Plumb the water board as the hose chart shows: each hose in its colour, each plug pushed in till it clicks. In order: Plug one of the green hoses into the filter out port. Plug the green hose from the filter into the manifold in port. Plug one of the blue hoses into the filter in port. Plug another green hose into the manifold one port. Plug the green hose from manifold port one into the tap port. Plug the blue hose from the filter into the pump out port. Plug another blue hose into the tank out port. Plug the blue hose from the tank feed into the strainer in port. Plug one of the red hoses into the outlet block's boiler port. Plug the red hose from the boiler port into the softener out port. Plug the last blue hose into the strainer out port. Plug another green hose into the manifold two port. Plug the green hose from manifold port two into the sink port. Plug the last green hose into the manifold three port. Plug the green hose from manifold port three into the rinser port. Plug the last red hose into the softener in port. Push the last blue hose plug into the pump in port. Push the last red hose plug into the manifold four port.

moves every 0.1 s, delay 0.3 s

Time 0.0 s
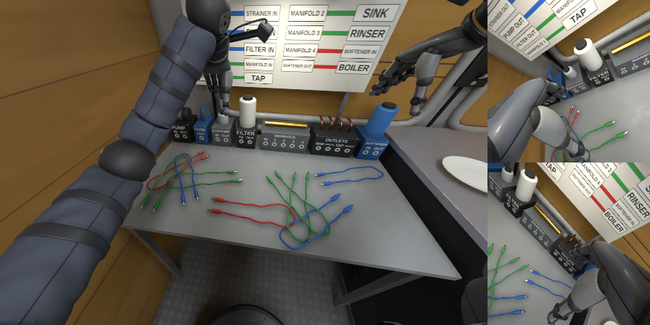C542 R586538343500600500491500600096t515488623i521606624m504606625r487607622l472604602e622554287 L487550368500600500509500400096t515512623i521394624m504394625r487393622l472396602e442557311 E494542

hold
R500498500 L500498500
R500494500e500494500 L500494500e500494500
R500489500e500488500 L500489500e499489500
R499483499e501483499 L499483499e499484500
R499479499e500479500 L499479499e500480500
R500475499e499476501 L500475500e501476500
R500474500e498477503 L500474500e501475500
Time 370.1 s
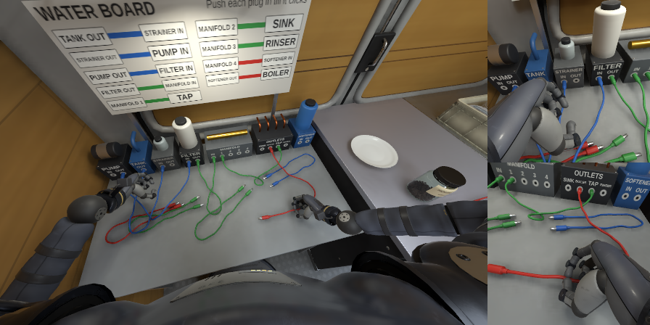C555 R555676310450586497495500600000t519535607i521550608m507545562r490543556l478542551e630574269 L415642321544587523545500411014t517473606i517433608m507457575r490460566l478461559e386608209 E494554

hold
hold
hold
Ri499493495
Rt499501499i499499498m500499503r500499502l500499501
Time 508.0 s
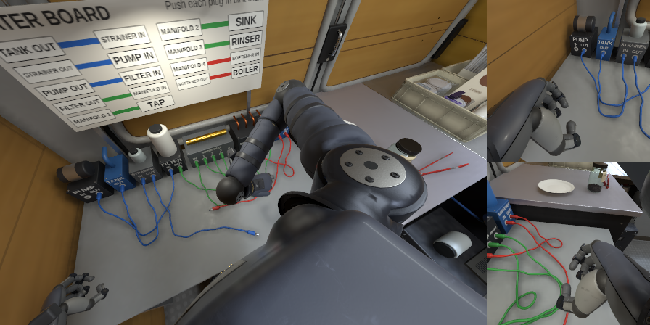C555 R513640327493586550599500514014t518527607i518568608m506543574r490540566l479539560e534569354 L401640248522587545590500457014t517473606i517433608m507457575r490460566l478461559e439611140 E457554

R499500499 B500500469
L500500499 B500500481
R499500500
R499499500500499500500
R499499500 L500500499
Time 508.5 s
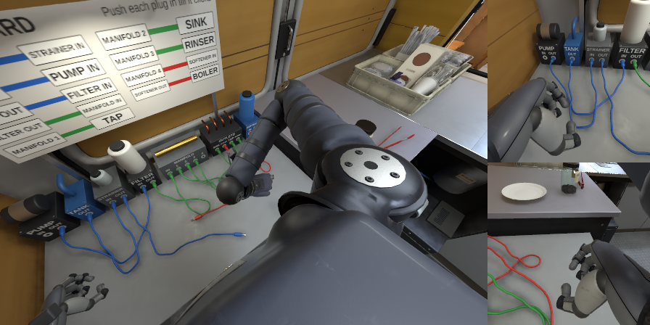C555 R513640327493586550599500514014t518527607i518568608m506543574r490540566l479539560e534569353 L401640248522587545590500457014t517473606i517433608m507457575r490460566l478461559e438611140 E457554

hold
hold
hold
E509500
E532500
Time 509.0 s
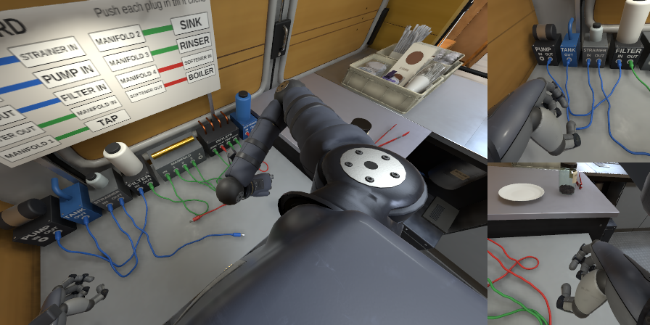C555 R513639327492586550599500515014t518527607i518568608m506543574r490540566l479539560e534569354 L401640248522587545590500457014t517473606i517433608m507457575r490460566l478461559e439611140 E457554

E565500
E594500
E610500
E606500
E583500
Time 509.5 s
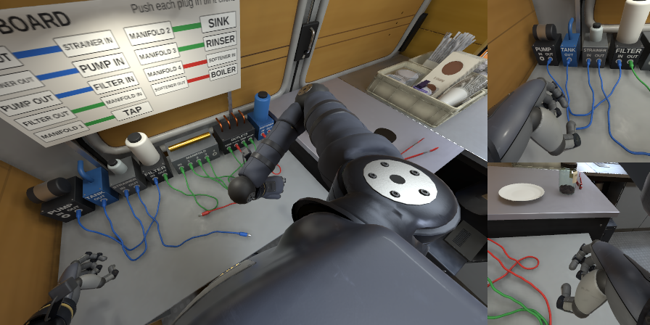C555 R529639324501586550600500498014t518527607i518568608m506543574r490540566l479539560e554569346 L406640265529587540581500442014t517473606i517433608m507457575r490460566l478461559e424611151 E467554

E549500
hold
hold
hold
hold
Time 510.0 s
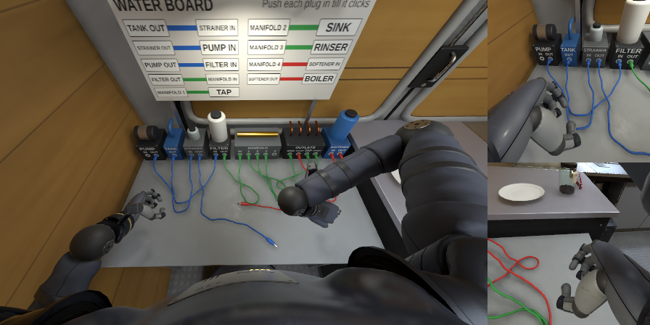C555 R568639301523586544588500453014t518527607i518568608m506543574r490540566l479539560e600569309 L431640303544587523546500411014t517473606i517433608m507457575r490460566l478461559e397611194 E493554

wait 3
L504503500499501500500
L512510499498504499500e506506503
L522517498497507499500e511511505
L533523497496510498500e515515509
L545527496495514498500e519519512
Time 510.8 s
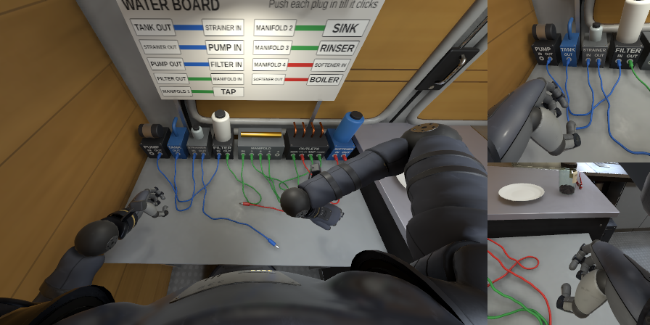C555 R568639300524586544588500452014t518527607i518568608m506543574r490540566l479539560e601569308 L433641304545587521544499410014t517473606i517433608m507457575r490460566l478461559e397612196 E494554

L558528495495518497500e523521516
L568527493496522497500e525522520
L576523490498526497500e527522523
L582517487500528497500e529521525
L583511484502529498500e529518527
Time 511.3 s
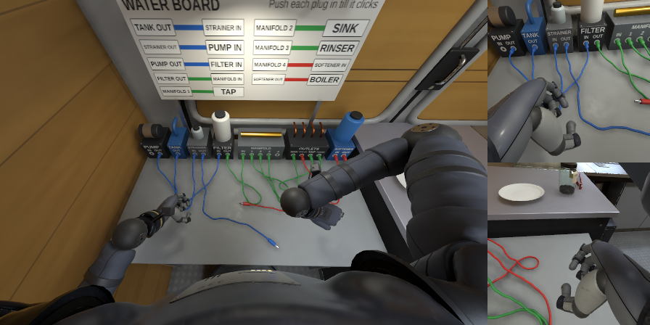C555 R568639300524586544588500452014t518527607i518568608m506543574r490540566l479539560e601569308 L454653301551586504523491403014t517473606i517433608m507457575r490460566l478461559e406620201 E494554

L579505481503529498500e528515527
L571501480505528498500e526512525
L561498480506526499500e522509523
L549497481506522499500e518506520
L535497485505516499500
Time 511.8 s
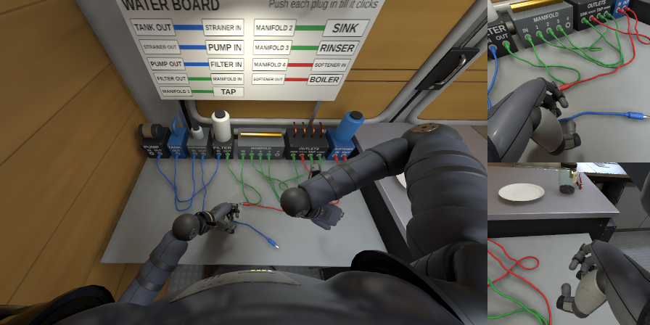C555 R568639300524586544588500452014t518527607i518568608m506543574r490540566l479539560e601569308 L497662292549584477471491405014t517473606i517433608m507457575r490460566l478461559e422631214 E494554

L521498490503510500500
L509499495
L502500499500501499500
hold
hold
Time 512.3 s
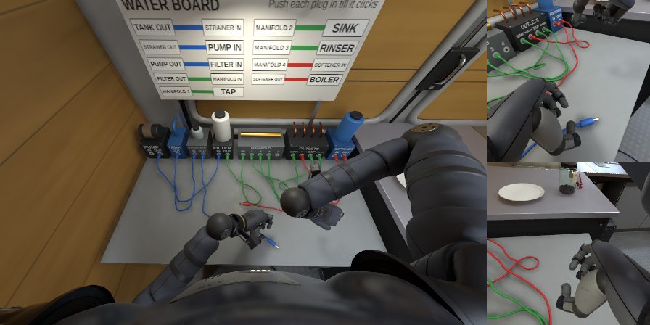C555 R568639300524586544588500452014t518527607i518568608m506543574r490540566l479539560e601569308 L522661283539587469438499421014t517473606i517433608m507457575r490460566l478461559e431634224 E494554

hold
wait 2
L499500500
hold
hold
L501501500
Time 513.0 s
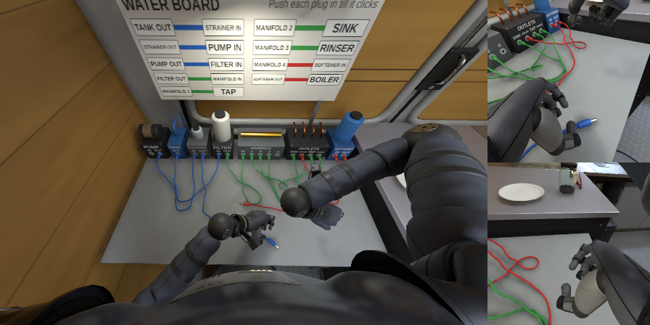C555 R568639300524586544588500452014t518527607i518568608m506543574r490540566l479539560e601569308 L522661283539586469438500422014t517473606i517433608m507457575r490460566l478461559e431634224 E494554

L504509497e497500503
L508518494e494499505
L509524493500501501500e498500502
L509525493e503500498
L507522495
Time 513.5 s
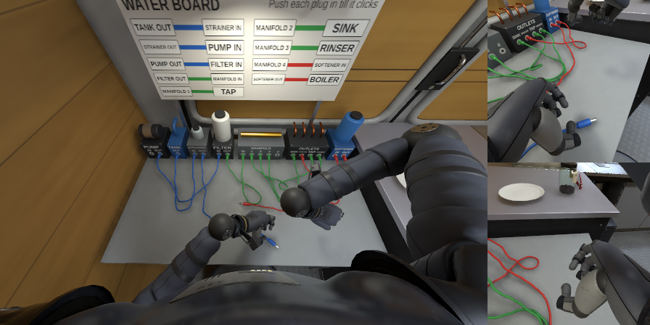C555 R568639300524586544588500452014t518527607i518568608m506543574r490540566l479539560e601569308 L522662282539586469438500422014t517473606i517433608m507457575r490460566l478461559e430634225 E494554

L503519498
L500516499
L500513500
L500508500
hold
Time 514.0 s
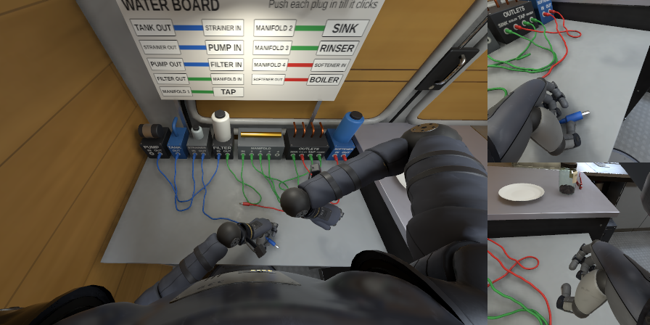C555 R568640300524586544588500452014t518527607i518568608m506543574r490540566l479539560e601569308 L526675280538587468437499422014t517473606i517433608m507457575r490460566l478461559e431634225 E494554

L499501500501500500500
Lt500496500i500504500
Lt500495500
Li501505500
Li500505500
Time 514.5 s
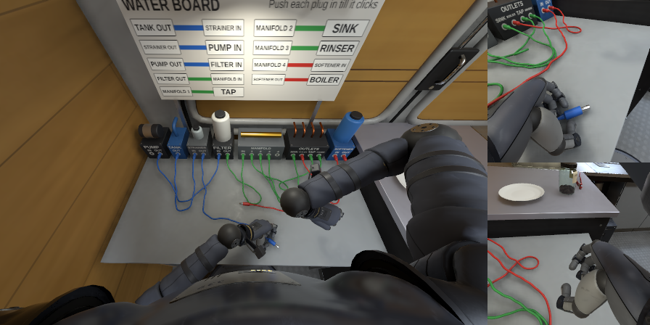C555 R568640300524586544588500452014t518527607i518568608m506543574r490540566l479539560e601569309 L526679280539587469437500422014t518474606i517433607m507457575r490460566l478461559e431634225 E494554

Lt499498500
Lt499498500i500505500
Lt499501500i500505500
Lt500499499i501502499m499500499
Lt500494498i501505497m500500497r500500498l501499498
